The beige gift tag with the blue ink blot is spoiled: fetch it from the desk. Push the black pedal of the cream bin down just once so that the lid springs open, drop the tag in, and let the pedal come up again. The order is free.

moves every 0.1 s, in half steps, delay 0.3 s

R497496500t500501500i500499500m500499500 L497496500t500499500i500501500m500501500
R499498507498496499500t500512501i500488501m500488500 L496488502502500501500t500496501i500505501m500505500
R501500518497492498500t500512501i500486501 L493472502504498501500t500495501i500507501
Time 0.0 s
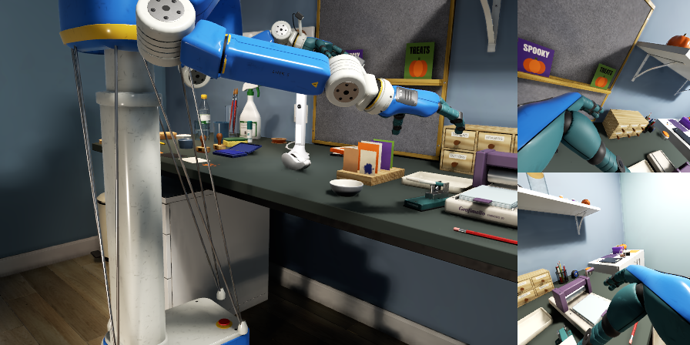C512 R584521475546560565587484454096t515488623i521606624m504606625e460478449 L565480630556543429424492435096t515512623i521394624m504394625e443492634

R502502530496486499500t500514500i500487500m500488500 L492454504508494503500t500492501i500507501m500505500
R505502542494480498500t500512500i500488500m500488500 L488440509511494509500i500505500m500505500
R506502551492476497500t500513500i500488500m500488500 L483434515515492509500t500495500i500504500m500505500
R507504559492474497500t500514500i500488500m500488500 L480434522517490511500t500496500i500504500m500505500
R508504562491474498500t500512500i500488500m500488500 L474444530519490512500t500496500i500505500m500505500
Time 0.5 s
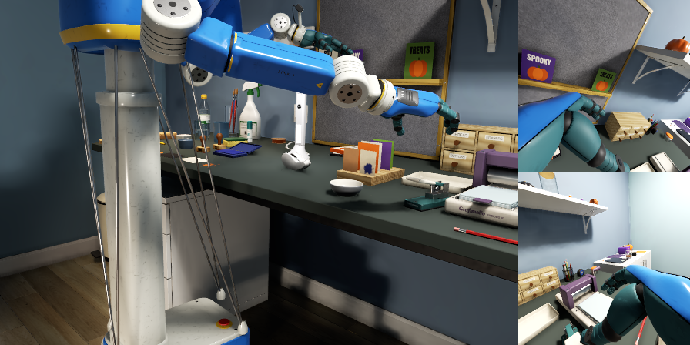C512 R585521481540562567591481463069t515505624i521587625m504590625e465476445 L563472631556549433426493433086t515503625i521404626m504401625e445488637

R508504562490472497500t500510500i500488500m500488500 L467454540520488513500t500495500m500505500
R508504562491472495500t500509500i500488500m500488500 L463470545520488513500t500495500i500504500m500505500
R508502562491472495500t500509500i500495500m500489500 L462482549520488513500t500496500i500504500m500505500
R508504565490472497500t500505500i500496500m500494500 L461488551523488513500t500496500i500504500m500505500
R507504563490472497500t500503500m500496500 L461494551522488514500t500496500i500504500m500505500
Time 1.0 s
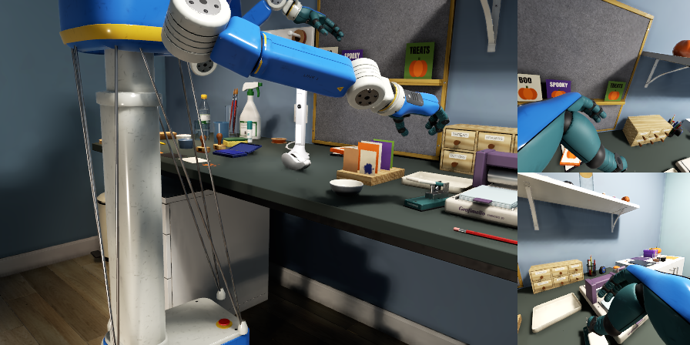C512 R587524496526567570596477487035t515521624i521570626m504572626e474476442 L558460639557564448434498425074t515497624i521410625m504408625e447481645

R508504565491472495500t500500499m500499500 L460496552522488514500t500496500i500505500m500505500
R508506562491472495500t500505499i500496499m500497499 L460496552520488513500t500496500i500505500m500505500
R507506566491472498500t500499500i500499500m500499500 L460496552520488513500t500496500i500505500m500505500
R505508569491472498500t500503499i500497499m500499499 L460496552522488514500t500496500i500505500m500505500
R501512571490472497500t501507499i500495499m500498499 L462498552522488514500t500496500i500505500m500505500
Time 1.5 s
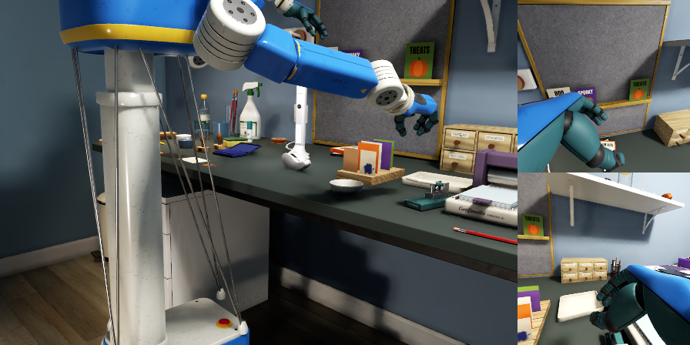C512 R589526513510572568595473514020t515528624i521564626m504564626e488479442 L548459654552579469443506418060t515491624i521417625m504416625e442474653

R498514572491472495500t501510498i500494498m500497499 L462498552520488513500t500496500i500505500m500505500
R495518572492474497500 L462498549520488513500t500496500i500505500m500505500
R492520572492476497500t499495502i500506501m500503501 L463498547520488513500t500496500i500505500m500505500
R490520565492480497500i500507502 L467498543517490511500t500496500i500506500m500505500
R489518557494482498500 L472496536515492509500t500496500i500505500m500505500
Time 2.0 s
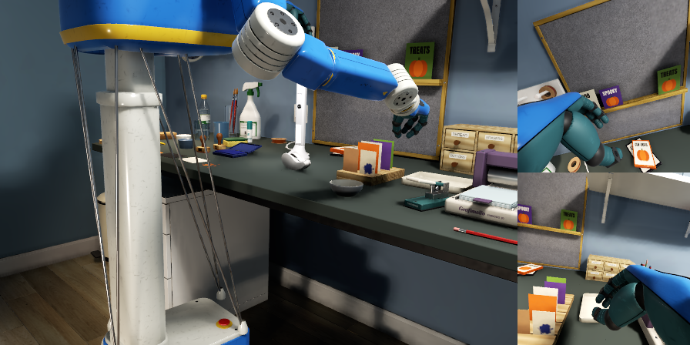C512 R590530532494578562587473541007t516537622i521557624m504560624e504483446 L537459669544590491451516414046t516486624i521424626m504424625e436469658

R489516547496486499500 L476498527512494507500t500495500i500506500m500505500
R490512533496490499500t500499500 L483498519509496505500t500495500i500506500m500505500
R492506519 L489498511506496502500t500495500i500506500m500505500
Lt500495500i500506500m500505500
Lt500495500i500506500m500505500
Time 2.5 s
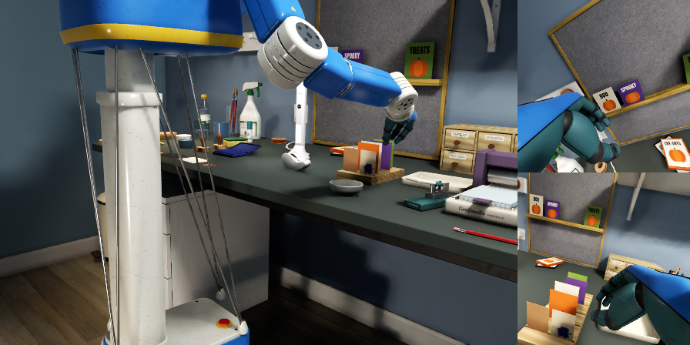C512 R587536548485582556578475557017t515531625i521563625m504563625e514487453 L530460680536593508456524413032t516479625i521433626m504432625e431465661

Lt499495500i500506500m500505500
Lt499495500i500506500m500505500
Lt500495500i500506500m500505500
Lt500494500i500506500m500505500
R496494499 L496494499t500494500m500505500
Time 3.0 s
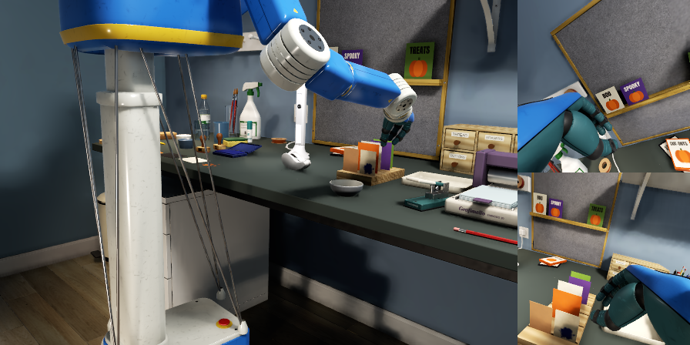C512 R587537549485582555578475558018t515531624i521563625m504563625e516488455 L529460681535593510457525413016t515472625i521443626m504440625e430464662

Lt500494500i500503499m500505500
Lt500494500m500505500
Lt500494500
Lm500501500
R497500500 Lt500495498i500503499m500502499
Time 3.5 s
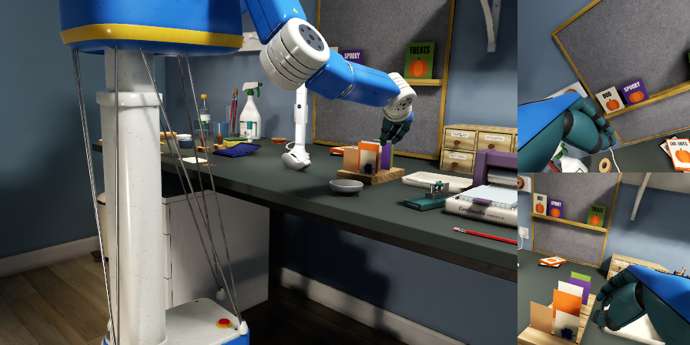C512 R587536550485582555578475558018t515531624i521563625m504563625e515487454 L529459681535593510457525413000t515463625i521450625m504447626e430464662

R488506506 Lt501491497i500506498m500503499
R477514513500502500500 Lt501494497i500505498m500502498
R472522516500504500500 Lt500497499i499503499m500500499
R471526518 Li499503499
R476524514500502500500
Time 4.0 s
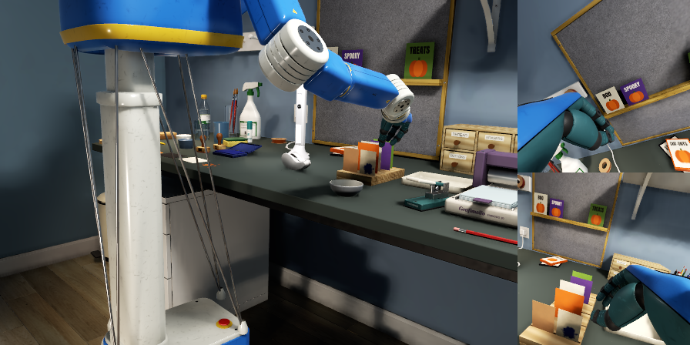C512 R585538550485582555578475558018t515531624i521563625m504563625e515488455 L529459681535593510457525413000t515459624i522449625m504451625e430464662

R483524512 Lt501496499
R487524510 Lm500501500
R487522510
R488518509
R491514508
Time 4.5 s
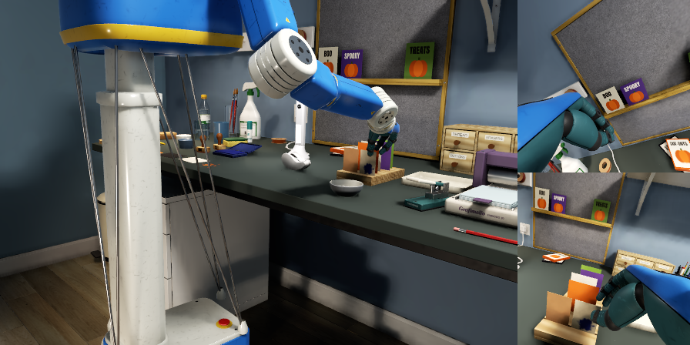C512 R579546555486582556579475556018t515531624i521563625m504563625e510492458 L529459681535593510457525413000t515459624i521449626m504450625e430464662

R494508505
hold
Lt500497499i500503499
hold
Rt500506500i500495500m500495500
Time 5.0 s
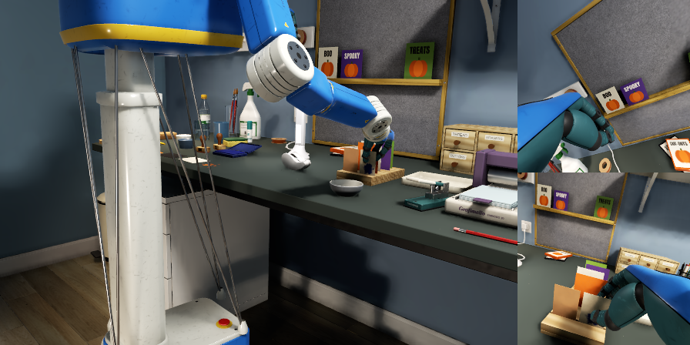C512 R577550557486582556579475556018t515531624i521563625m504563625e510493460 L529459681535593510457525413000t515459624i521449626m504450625e430464662

R500496500
R502496501t500505500i500495500m500495500
Rt500505500i500495500m500495500
R500496500t500505500i500495500m500495500
R498484499t500505500i500494500m500495500
R498470499m500497500
R497458498t500505498i500497498m500499499 Lt501496499
